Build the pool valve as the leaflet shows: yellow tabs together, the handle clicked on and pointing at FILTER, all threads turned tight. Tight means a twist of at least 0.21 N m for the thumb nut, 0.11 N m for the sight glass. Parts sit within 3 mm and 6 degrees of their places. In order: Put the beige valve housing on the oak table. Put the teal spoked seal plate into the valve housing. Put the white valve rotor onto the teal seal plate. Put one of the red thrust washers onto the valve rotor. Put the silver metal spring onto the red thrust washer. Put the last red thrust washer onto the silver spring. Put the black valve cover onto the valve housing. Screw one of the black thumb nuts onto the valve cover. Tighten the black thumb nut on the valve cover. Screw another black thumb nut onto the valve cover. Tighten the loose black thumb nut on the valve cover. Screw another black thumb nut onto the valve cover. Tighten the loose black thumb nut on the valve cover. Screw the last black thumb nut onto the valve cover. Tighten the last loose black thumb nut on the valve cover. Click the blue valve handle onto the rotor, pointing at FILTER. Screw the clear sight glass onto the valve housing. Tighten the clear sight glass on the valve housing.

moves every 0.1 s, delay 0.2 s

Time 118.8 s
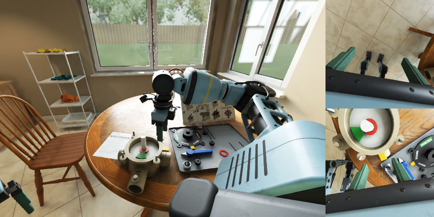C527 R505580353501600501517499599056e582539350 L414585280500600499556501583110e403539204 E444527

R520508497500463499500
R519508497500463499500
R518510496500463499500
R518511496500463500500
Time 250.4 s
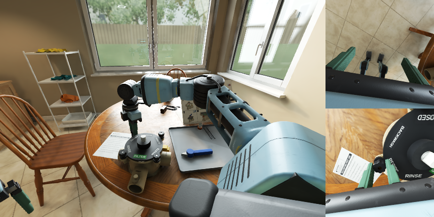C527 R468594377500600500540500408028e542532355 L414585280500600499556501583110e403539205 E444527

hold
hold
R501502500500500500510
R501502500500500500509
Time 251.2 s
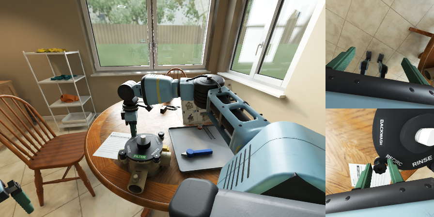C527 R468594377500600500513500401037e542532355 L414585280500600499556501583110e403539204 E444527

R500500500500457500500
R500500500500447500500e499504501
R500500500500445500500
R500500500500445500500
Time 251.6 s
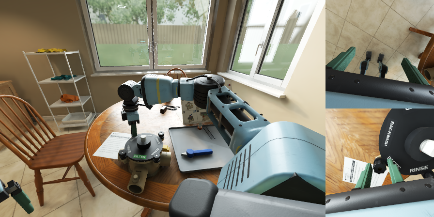C527 R468594377500600500561500421037e542533355 L414585280500600499556501583110e403539204 E444527

R500500500500445500500
R500499500500445500500e500505501
R500500500500445500500
R500501500500445500500
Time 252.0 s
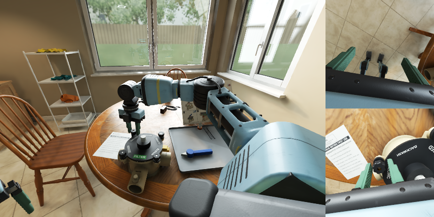C527 R468594377500600500598500480037e542534355 L414585280500600499556501583110e403539204 E444527

R500500500500445500500
R499499500500445500500
R500499500500445500500e500505501
R500500500500445500500
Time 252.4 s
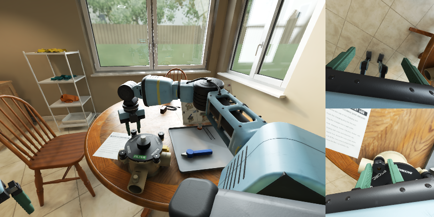C527 R468594377500600500575500566037e542535355 L414585280500600499556501583110e403539204 E444527

R500501500500445500500
R500500500500445500500
R500499500500445500500
R500500500500445500500e502503500
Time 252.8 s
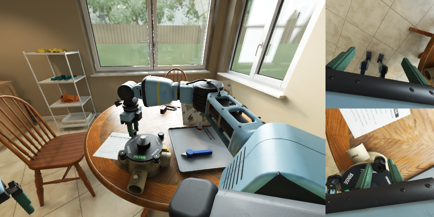C527 R468595377501600499502501600037e542536356 L414586280500600499556501583110e403539204 E444527

R500500500500445501500
R500500500500446500500
R499499500500445500500
R500500500500445500500e500504501
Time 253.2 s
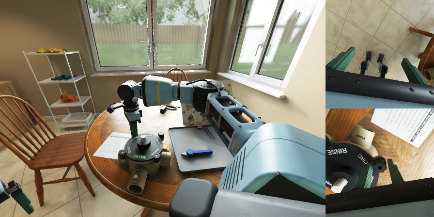C527 R468594377500600499428501570037e542536355 L414585280500600499556501583110e403539204 E444527

R500500501500445501500
R500501500500445501500
R500500500501445501500
R500499500501445500500e500502501
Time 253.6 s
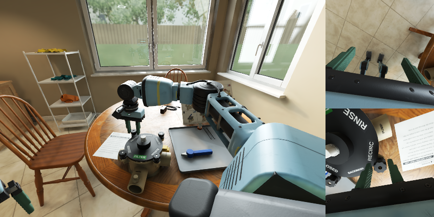C527 R468594377500600499400500495037e542537356 L414585280500600499556501583110e403539204 E444527

R500500500500445500500
R500501500500445500500
R500500500500449500500
R500499500500468500500
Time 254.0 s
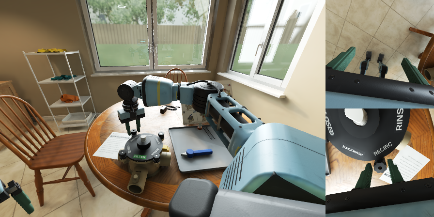C527 R468594377500600499428500431037e542537356 L414585280500600499556501583110e403539204 E444527

hold
R500500500500498500500
hold
hold
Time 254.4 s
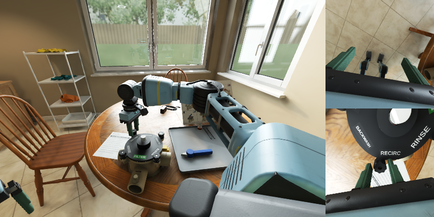C527 R468594377501600500460500409037e542537356 L414585280500600499556501583110e403539204 E444527

R500500500500501500463
hold
hold
hold
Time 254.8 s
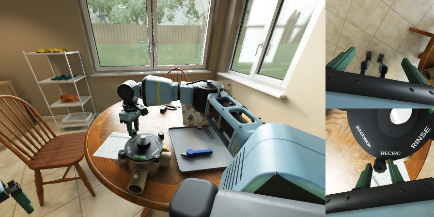C527 R468594377501600500459500409028e542537356 L414585280500600499556501583110e403539204 E444527

R500500500500504500500e501503501
R500500500500523500500e500502500
R500500500500543500500
R500500501500553500500
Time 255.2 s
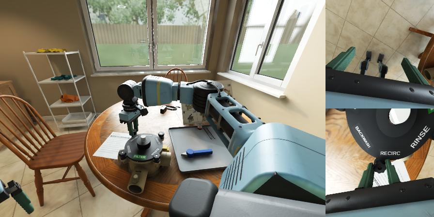C527 R468594377500600499454500411028e542537356 L414585280500600499556501583110e403539204 E444527

R500500501500555500500e500501501
R500500501500556500500
R500500501500556500500
R500500501500556500500
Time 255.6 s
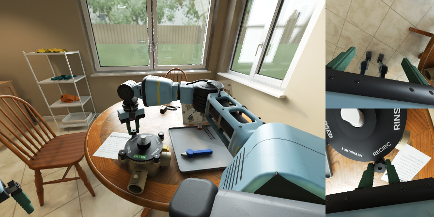C527 R468594377500600500402500480028e542537356 L414585280500600499556501583110e403539204 E444527

R501500501500556500500e500501501
R501500501500556500500
R501500501500555499500
R501500501500555500500
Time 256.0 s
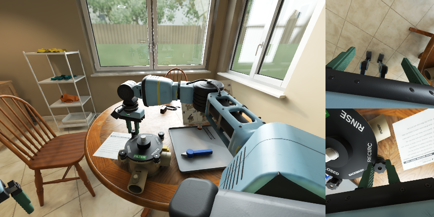C527 R468594377500600500414500550028e542537356 L414585280500600499556501583110e403539204 E444527

R501500501500556500500e500499500
R501500501499556499500
R501500500499556500500
R501500500499556500500e501499500
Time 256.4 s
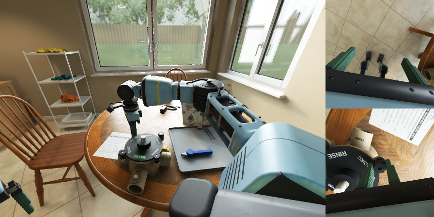C527 R468594377500600500489500599028e542535355 L414585280500600499556501583110e403539204 E444527

R501500500499555500500
R501500500499555500500
R501500500499556500500e501500500
R501500499499556500500
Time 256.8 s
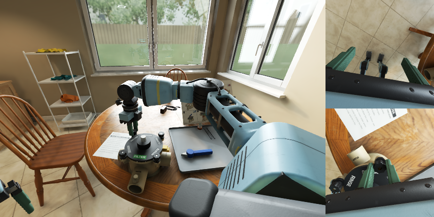C527 R468594377500600500565500576028e542535355 L414585280500600499556501583110e403539204 E444527

R501500499499556500500
R501500499499556500500
R501500499499556500500e501500500
R501500499499555501500
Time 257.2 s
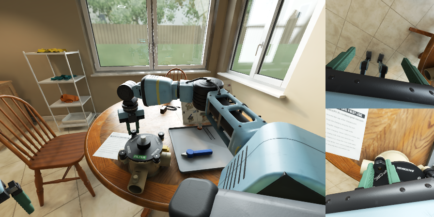C527 R468594377501600500600499502028e541534355 L414586280500600499556501583110e403539204 E444527

R500500499499555501500
R500500499499556500500
R500500499500556500500e500500500
R500500499500555500500
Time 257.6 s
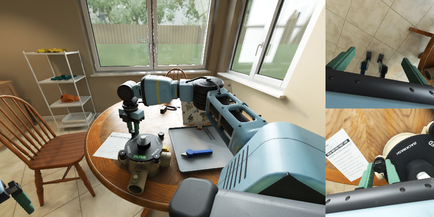C527 R468595377501600500569499428028e541533355 L414586280500600499556501583110e403539204 E444527

R500500500500552500500
R500500500500533500500
hold
hold
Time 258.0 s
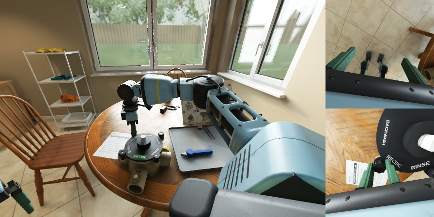C527 R468594377501600500508500400028e541532355 L414585280500600499556501583110e403539204 E444527

hold
R500500500500500500510
R500500500500500500509
hold
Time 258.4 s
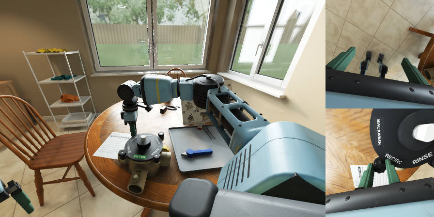C527 R468594377501600500506500400029e541532355 L414585280500600499556501583110e403539204 E444527

hold
R500500500500488500500
R500500500500467500500
R500500500500453500500e500505501
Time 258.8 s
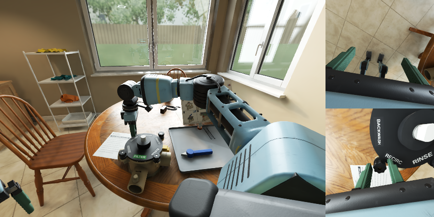C527 R468594377501600500513500401037e541532355 L414585280500600499556501583110e403539204 E444527

R500500500500449500500
R500501500500447500500
R500500500500447500500
R500500500500447500500e500505501
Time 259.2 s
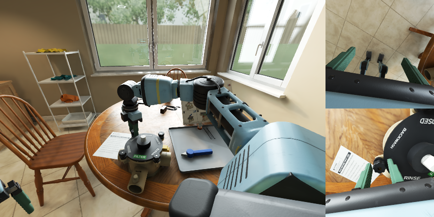C527 R468594377501600500582499443037e541533355 L414585280500600499556501583110e403539204 E444527

R500500500500448500500
R500500500500448500500
R500499500500447500500
R500500500500447500500
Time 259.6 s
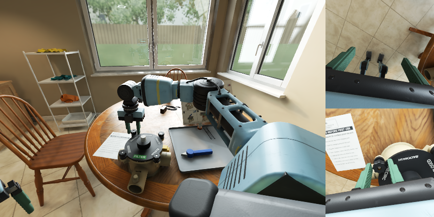C527 R468594377500600500598500518037e542534355 L414585280500600499556501583110e403539204 E444527

R500500500500447500500e499504501
R500500500500448500500
R500501500500448500500
R500500500500447500500
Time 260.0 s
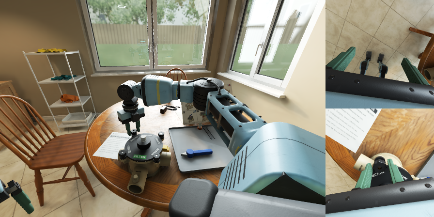C527 R468594377500600500565500576037e542535355 L414585280500600499556501583110e403539204 E444527

R500500500500447500500
R500500500500448500500e500505501
R500500500500448500500
R500500500500448500500
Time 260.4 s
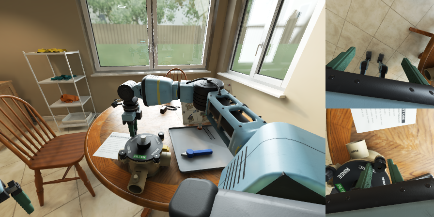C527 R468594377500600500482500598037e542536356 L414585280500600499556501583110e403539204 E444527

R500500500500447500500
R500500500500447500500
R500500500500448500500e500504501
R500500500500448500500
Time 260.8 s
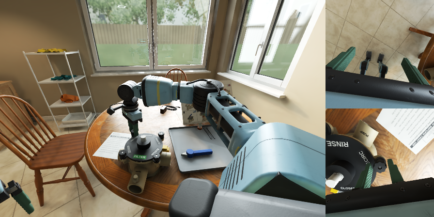C527 R468594377501600499418501557037e542536356 L414585280500600499556501583110e403539204 E444527

R500501500500448500500
R499499500500447501500
R500499500500447501500
R501500500500448500500e502503501
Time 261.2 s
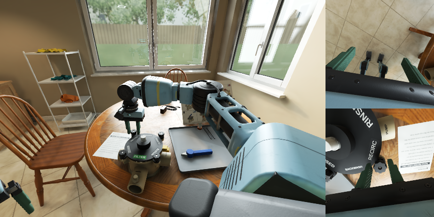C527 R468594377501600499400501492037e542537356 L414585280500600499556501583110e403539204 E444527

R500501500500448500500
R500501500500459500500
R500499500500480501500
R500500500
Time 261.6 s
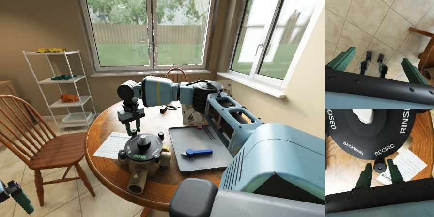C527 R468594377501600499430500428037e542537356 L414585280500600499556501583110e403539204 E444527

R500500500500500500500
hold
R499500500500500500463
hold
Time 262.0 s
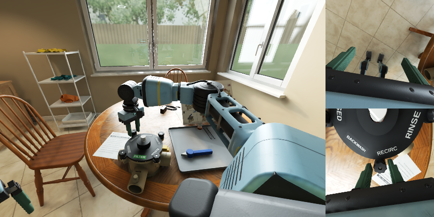C527 R468594377500600499434500425037e542537356 L414585280500600499556501583110e403539204 E444527

R500500500
hold
R500500500500512500500
R500500500500533500500e500501501
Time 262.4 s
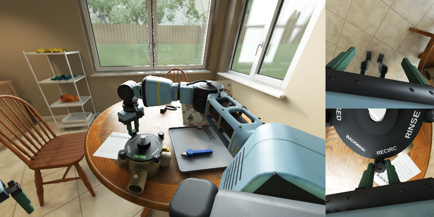C527 R468594377500600499434500425027e542537356 L414585280500600499556501583110e403539204 E444527

R500500500500547500500
R500500500500552500500
R500500500500553499500e500500500
R500500500500553499500
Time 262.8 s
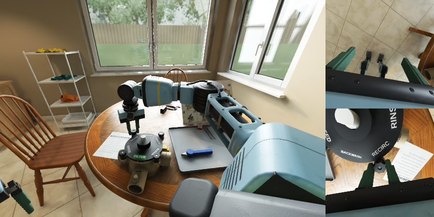C527 R468594377500600500401500486027e542537356 L414585280500600499556501583110e403539204 E444527

R501500501500552499500
R501500500500552499500
R501500500499553499500e500500500
R501500500499553499500
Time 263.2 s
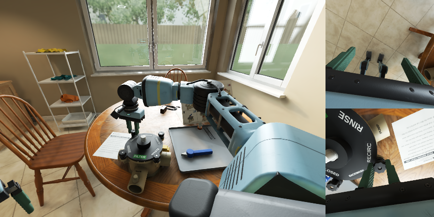C527 R468594377500600500420500560027e542536356 L414585280500600499556501583110e403539204 E444527

R501500500499553499500
R501500500499553500500
R501500500499553500500e500499500
R501500500499553500500
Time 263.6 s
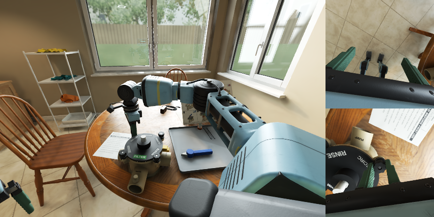C527 R468594377500600500486500599027e542535355 L414585280500600499556501583110e403539204 E444527

R501500500499552500500e500500500
R501500500499553500500
R501500500499553500500
R501500500499552500500e501500500
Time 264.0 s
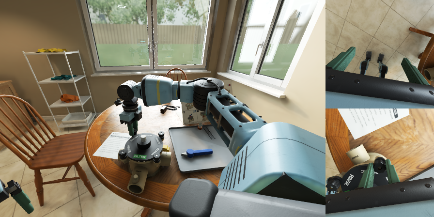C527 R468594377501600501560499580027e542534355 L414585280500600499556501583110e403539204 E444527

R501500500499552500500
R501500500499553501500
R501500500499553501500
R501500500499553501500e502499500
